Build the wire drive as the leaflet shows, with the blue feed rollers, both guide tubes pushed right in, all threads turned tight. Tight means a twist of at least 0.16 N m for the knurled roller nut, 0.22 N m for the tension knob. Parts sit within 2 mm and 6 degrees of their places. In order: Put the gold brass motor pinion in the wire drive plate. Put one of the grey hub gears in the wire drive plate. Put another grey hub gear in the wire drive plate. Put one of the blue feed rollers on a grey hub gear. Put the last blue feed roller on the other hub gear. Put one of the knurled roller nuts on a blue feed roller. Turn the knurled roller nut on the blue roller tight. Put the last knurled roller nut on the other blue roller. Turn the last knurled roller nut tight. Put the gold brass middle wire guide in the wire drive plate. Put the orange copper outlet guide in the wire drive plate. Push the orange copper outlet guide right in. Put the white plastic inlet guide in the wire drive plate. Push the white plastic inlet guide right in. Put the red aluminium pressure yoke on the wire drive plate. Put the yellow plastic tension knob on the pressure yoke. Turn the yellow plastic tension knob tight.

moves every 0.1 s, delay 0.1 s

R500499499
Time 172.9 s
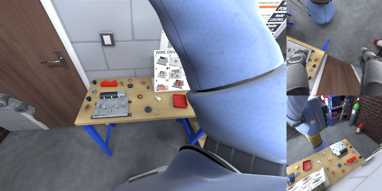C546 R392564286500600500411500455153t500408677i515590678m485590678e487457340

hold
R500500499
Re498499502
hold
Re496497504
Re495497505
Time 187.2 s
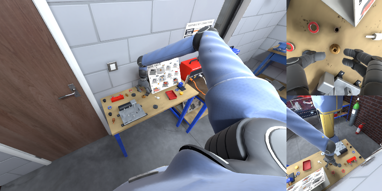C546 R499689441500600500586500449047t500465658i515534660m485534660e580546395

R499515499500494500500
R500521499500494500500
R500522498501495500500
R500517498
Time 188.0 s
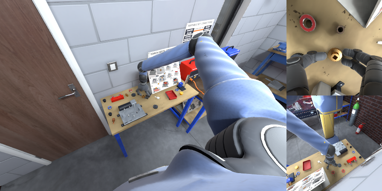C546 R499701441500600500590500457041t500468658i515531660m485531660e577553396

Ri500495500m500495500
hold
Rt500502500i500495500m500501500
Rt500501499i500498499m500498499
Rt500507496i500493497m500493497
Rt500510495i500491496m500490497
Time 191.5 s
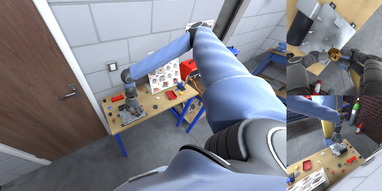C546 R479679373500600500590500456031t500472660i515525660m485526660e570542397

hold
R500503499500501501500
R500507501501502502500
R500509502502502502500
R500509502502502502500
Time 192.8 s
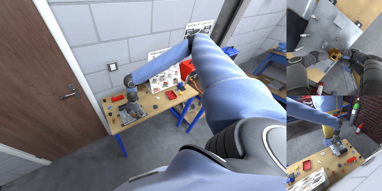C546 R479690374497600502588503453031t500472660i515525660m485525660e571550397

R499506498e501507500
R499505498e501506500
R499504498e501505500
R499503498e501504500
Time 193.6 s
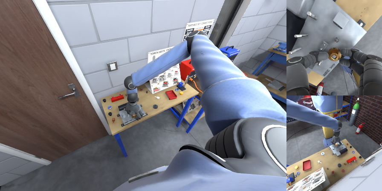C546 R479692374497600502588503453031t500472659i515525661m485526660e571551397

R499500498t500514493i500489495m500488495
Rt500505498i500496499m500496499
Rt500499500i500501500m500501500
Rt500497500i500502500m500502500
Rt500496500i500504500m500504500
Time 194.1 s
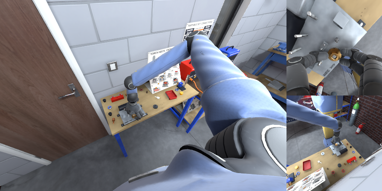C546 R479693374497600502588503453031t500472659i515525661m485526661e571551397

R500499499t500496500i500504500m500504500
hold
Rt500499500m500501500
Rt500501500
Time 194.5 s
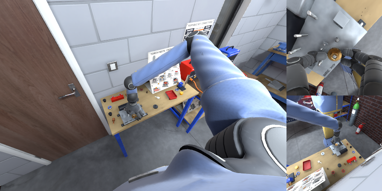C546 R479693374497600502588503453040t500468659i515530661m485530661e571552397

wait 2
R500498498i500499499
R500496498
R500490499
R499484499t500496500i500504500m500504500
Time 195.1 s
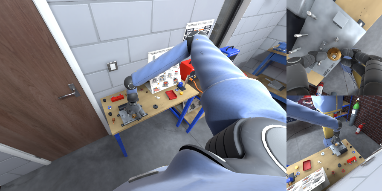C546 R479691374497600502588503453038t500469659i515529660m485530661e571551397

R500478499t500495499i500505500
R503476501
R509481506500501500500t500498500e515486497
R516489510500502500500m500501499e522491495
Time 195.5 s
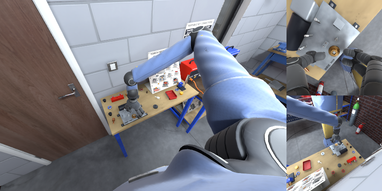C546 R480683375497600502588504453047t500465658i515534660m485534661e574547397

R524495514500503500500
R531499518499503499500
R536498523499504499500
R540501525499504499500e539501488
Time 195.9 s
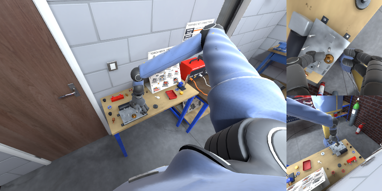C546 R493681383497600501585503448048t500464659i515534660m485534660e589544393

R542502526500505499500e539498487
R542502526500505499500e541502485
R542503526500505499500e542515483
R541503525500504499500e541519482
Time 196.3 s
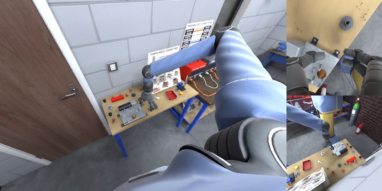C546 R509684394498600500582501443048t500464659i515534660m485534660e602544389

R537502523500504499500e531511485
R532504519500504499500e523504488
R524505516501503499500
R517509511501502499500
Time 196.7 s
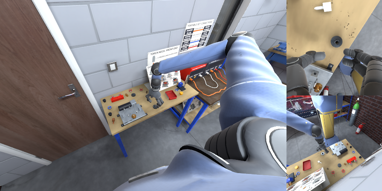C546 R524686404499600499579500438048t500464659i515534660m485534660e616548382

R510510506
R504510501
R501505499
hold
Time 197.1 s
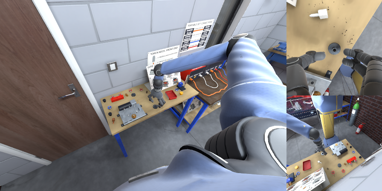C546 R528690406500600500578500437048t500464659i515534660m485534660e618550381

hold
hold
R500506499
R500514500
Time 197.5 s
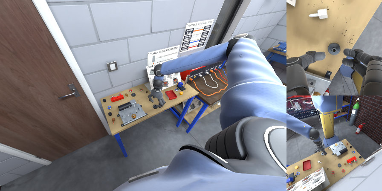C546 R528690406500600500578500437048t500464659i515534660m485534660e619551381

R500520500
R500521500
R500517499
R500511499t500503500i500496500m500496500
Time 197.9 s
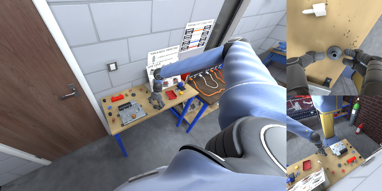C546 R528700407500600500578500437048t500464659i515534660m485534660e616555382

Rt500504500i500495500m500495500
R499500499i500495500
Rt500498500i500495500m500495500
Rt500501500i500499500m500500501
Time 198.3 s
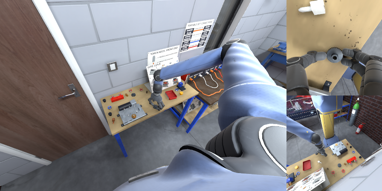C546 R528702407500600500578500437041t500467659i515530660m485530660e616557382

Rt500508497i500496498m500496498
Rt500515494i500492496m500492496
Rt500519492i500487494m500487494
Rt500515494i500488495m500489496
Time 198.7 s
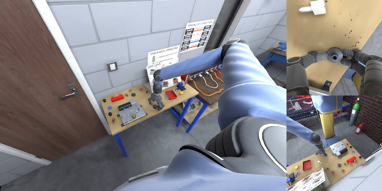C546 R528702407500600500578500437038t500469658i515529660m485529660e616557382

Rt500512496i500490497m500491497
Ri500490496
Rm500490496
Ri500489496
R500498498
R500491498e500495500
R498482498
R492476496500501500500t500513494
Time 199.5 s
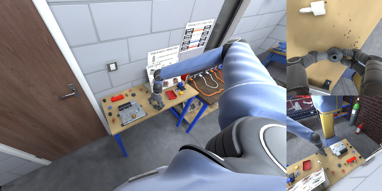C546 R528700407500600500578500437037t500469659i515529660m485529660e616556382

R486476492t500512494
R476479487500502500500t500514493i500488495m500489495
R467483482500502500500t500515492i500487494m500488495e478495511
R459483478500503499500t500517492i500486494m500487495e469494515
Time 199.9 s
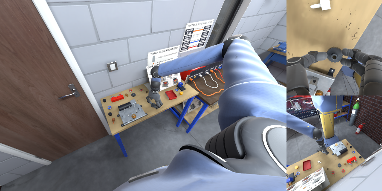C546 R520691403499600500576501435037t500469659i515529660m485529660e614552383

R454481476500503500500e464494516
R452482475500503500500t500518491i500484493m500486494
R453482475500504500500i500484494
R458486476500503500500
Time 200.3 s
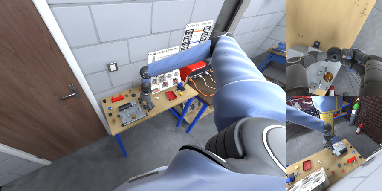C546 R501686393500600501573501432037t500469659i515529660m485529660e600551389

R463487479500502500500e469497510
R470493483500502500500e473499508
R477498487500502500500e477501506
R486504492
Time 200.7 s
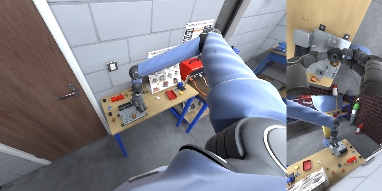C546 R486681385500600501570501429037t500469659i515529660m485529660e583549395

R494509495
R498506497
hold
hold
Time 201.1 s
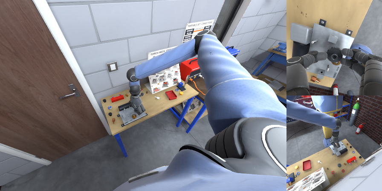C546 R485684384500600501570501429037t500469659i515529660m485529660e581551395

hold
R500499499502500500500
R501501499503500499500
R501503498
R500504498
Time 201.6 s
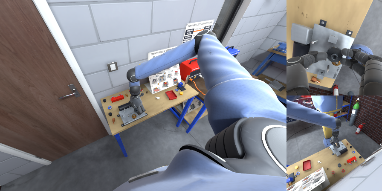C546 R485685384500600503570502429037t500469659i515529660m485529660e580551396

R500504499
R499504499
R499504499
R499504499
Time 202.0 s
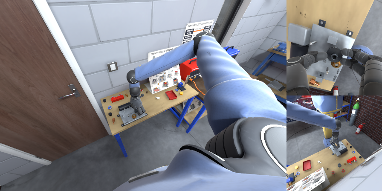C546 R485688384501600503570502429037t500469659i515529660m485529660e579553396

R500505499
R500507498
R500509498
R500509499
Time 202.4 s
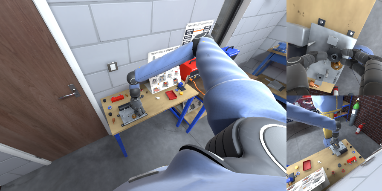C546 R485690384501600503570502429037t500469659i515529660m485528660e579554396

R500506499
R500503499
hold
hold
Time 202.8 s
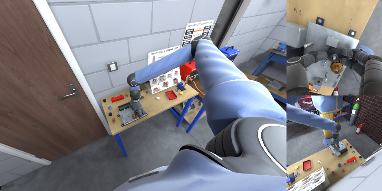C546 R485694384501600503570502429037t500469659i515529661m485529660e578557396

Rt500514493i500488495m500489496
Rt500505498i500496499m500496499
Rt500499500i500501500m500501500
Rt500498500i500502500m500502500
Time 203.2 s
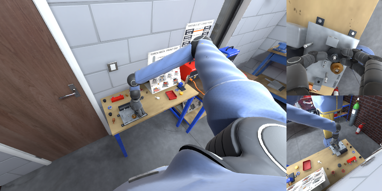C546 R485694384500600503570502429037t500469659i515529661m485529660e579557396

Rt500496500i500504500m500504500
Rt500496500i500504500m500504500
Rm500502500
Rm500501500
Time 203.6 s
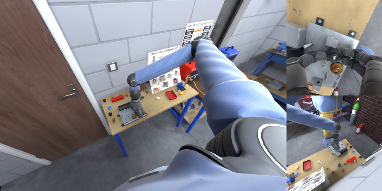C546 R485694384500600503570502429045t500465659i515533661m485533660e578557396

hold
R499498498t500501500
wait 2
R500497499
R500490499i500499500
R499482499t500498500i500501500m500502500
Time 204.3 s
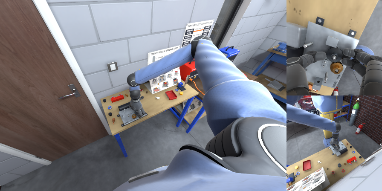C546 R485694384500600503570502429045t500466659i515533661m485533660e578557396

R499476501501501500500i500501499e503486500
R499475504500503500500e504485499
R497481512500507500500e504490499
R495488522500511500500e502495500
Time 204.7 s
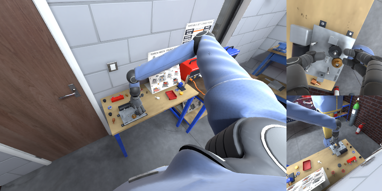C546 R485685385500600504569503428048t500464659i515534660m485534660e580551396

R494495532500515500500e499500500
R492497540499519501500e497503500
R491499545499523501500e495506501
R490496550500525501500
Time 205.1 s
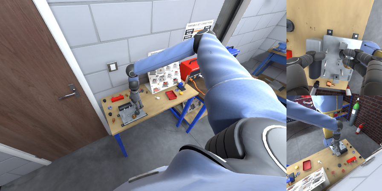C546 R482680400500600502548502412048t500464659i515534660m485534660e579548396

R490499551500525500500
R491504550500525500500
R489501552501526501500
R490502550500525500500e479509503
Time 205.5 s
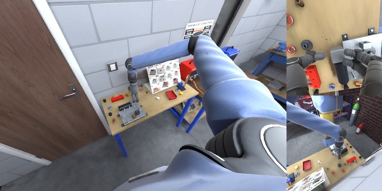C546 R478683423500600500512500401048t500464659i515534660m485534660e573554397

R491503546500522500500e475508503
R492502540501520500500
R494504531502516500500
R496511521501511500500
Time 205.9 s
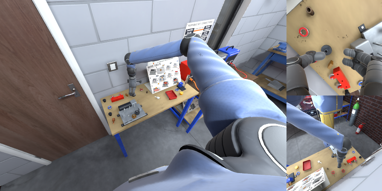C546 R474684440500600499483499401048t500464659i515534660m485534660e565556397

R497511512501506500500
R499509505502503500500
R499505500
hold
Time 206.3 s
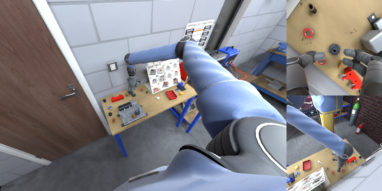C546 R473689447500600499472500404048t500464659i515534660m485534660e561560398

R499499498
R500499498500500500500
R500500499
R499507499
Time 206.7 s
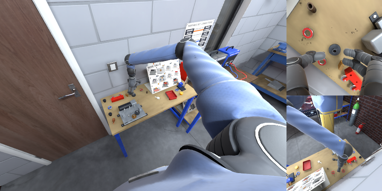C546 R473689447500600500472500404048t500464659i515534660m485534660e561560398

R498515498
R498521498
R498523499
R499520499
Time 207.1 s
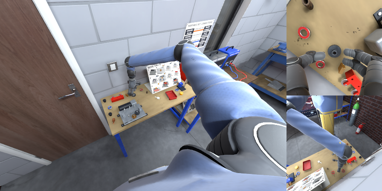C546 R472695447500600500472500404048t500464659i515534660m485534660e559564398

R500513499t500504500i500496500m500496500
Ri500495500m500495500
R500500498m500495500
Rt500506500i500495500m500495500
